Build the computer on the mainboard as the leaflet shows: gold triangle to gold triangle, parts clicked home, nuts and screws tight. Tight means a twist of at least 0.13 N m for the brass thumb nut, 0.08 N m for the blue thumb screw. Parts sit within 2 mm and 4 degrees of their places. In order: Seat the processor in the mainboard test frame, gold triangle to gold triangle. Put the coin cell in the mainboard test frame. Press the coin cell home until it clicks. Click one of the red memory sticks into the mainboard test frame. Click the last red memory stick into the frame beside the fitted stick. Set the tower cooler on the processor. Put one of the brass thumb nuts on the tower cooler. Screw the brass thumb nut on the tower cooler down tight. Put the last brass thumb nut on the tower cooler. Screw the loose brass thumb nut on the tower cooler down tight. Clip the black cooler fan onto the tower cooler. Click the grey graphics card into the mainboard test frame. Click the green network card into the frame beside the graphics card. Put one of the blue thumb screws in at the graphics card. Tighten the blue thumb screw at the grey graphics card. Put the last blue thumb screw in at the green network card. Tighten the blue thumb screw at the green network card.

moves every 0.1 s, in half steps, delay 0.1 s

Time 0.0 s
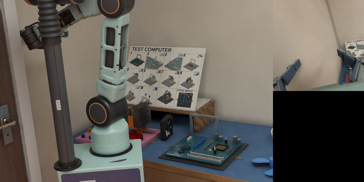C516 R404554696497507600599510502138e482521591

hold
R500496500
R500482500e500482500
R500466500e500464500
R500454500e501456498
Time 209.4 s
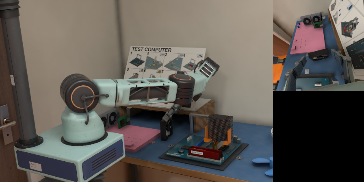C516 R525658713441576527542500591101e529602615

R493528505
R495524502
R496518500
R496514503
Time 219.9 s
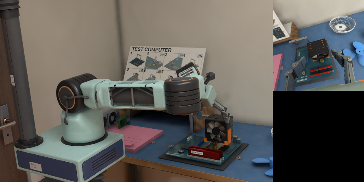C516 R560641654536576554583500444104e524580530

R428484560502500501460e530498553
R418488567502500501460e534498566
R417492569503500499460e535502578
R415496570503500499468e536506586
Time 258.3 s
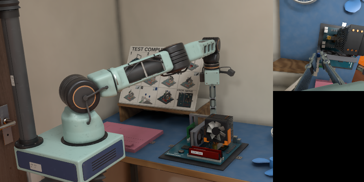C516 R570650697500600500462500407014e526575621

R500500500500602500500
R500500500500602500500
R500500500498604499500
R500500500500604500500
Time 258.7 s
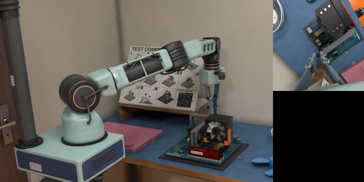C516 R570650697500600499408500461014e525573622

R500500500501598498500
R500500500500576500500
R500500500500546500510
R500500500500508500507
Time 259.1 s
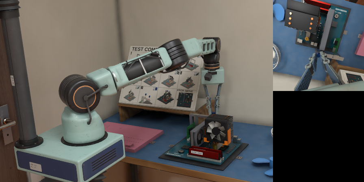C516 R570650697500600500401500517015e525572622

R500500500500472500500
R500500500500434500500
R500500500500406500500
R500500500500396500500
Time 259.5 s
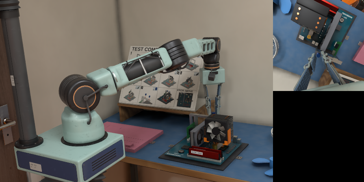C516 R570650697500600500404500473021e525573622

R500500500500394500500
R500500500500394500500
R500500500500392500500
R500500500500392500500e504510497
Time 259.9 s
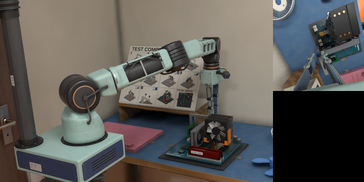C516 R570650697500600500453500412021e526574622

R500500500500394500500
R501500498500394500500
R500500500500394500500
R499500502500392500500
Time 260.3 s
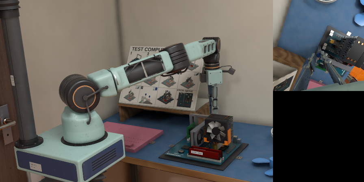C516 R570650697500600500532500405021e526576621

R499500502500392500500
R500500500500392500500
R501500498500394500500
R500500500500394500500
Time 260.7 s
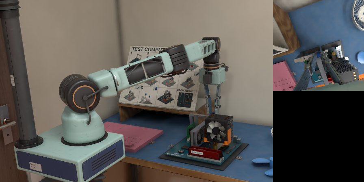C516 R570650697500600499591500458021e526576621

R500500500500394500500
R500500500500392500500
R500500500500392500500
R500500500500394500500
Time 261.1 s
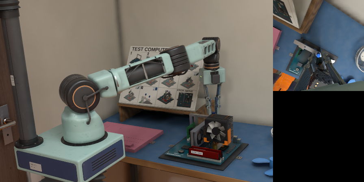C516 R570650697500600500593500537021e527577621

R500500500500394500500
R500502500499394502500
R500502500499394502500
R500500500500392500500
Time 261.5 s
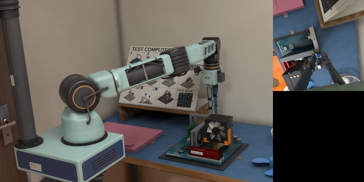C516 R570650697500600499538501593021e527578621

R500498500500396500500e502510501
R500498500500422500500
R499502502500452500500
R500500500500476500500
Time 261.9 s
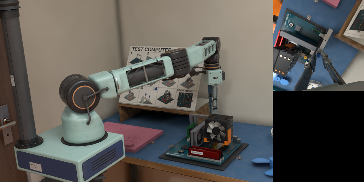C516 R570650697500600499480501598021e527579621

hold
hold
R500500500500516500490
R500502500500538500500
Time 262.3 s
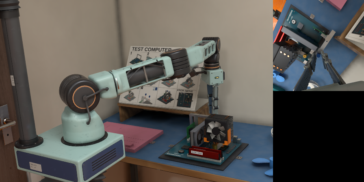C516 R570650697500600499480501598020e527579621

R500502500500568500500
R500500500500592500500
R500500500500604500500
R500500500500608500500
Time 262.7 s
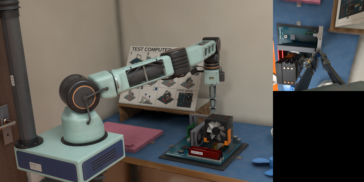C516 R570650697500600500542500591014e527578621

R500500500500608500500
R500500500498606499500
R500500500498606499500
R500500500501606498500
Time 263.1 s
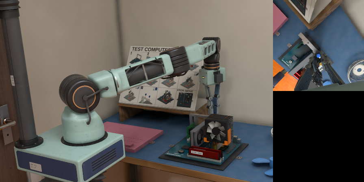C516 R570650697500600499595500532014e526577622

R500500500501608498500
R500500500500608500500
R500500500500606500500e501502503
R500500500500606500500
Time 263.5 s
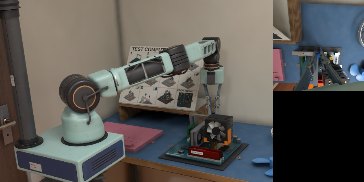C516 R570650697500600499588500453014e526577621

R500500500500608500500
R500500500500608500500
R500500500500608500500
R500500500498608499500
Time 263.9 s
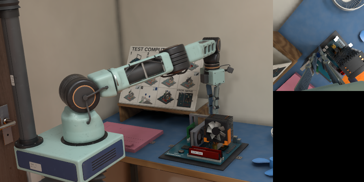C516 R570650697500600500526500404014e526576621

R500500500498608499500
R500500500501606498500
R500500500501608498500
R500500500500608500500
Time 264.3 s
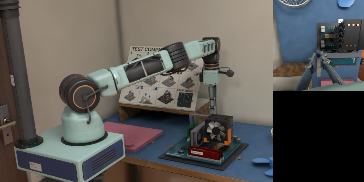C516 R570650697501600500448500415014e526574621

R500500500500606500500
R500500500500606500500
R500500500500606500500e499502502
R500500500500602500500
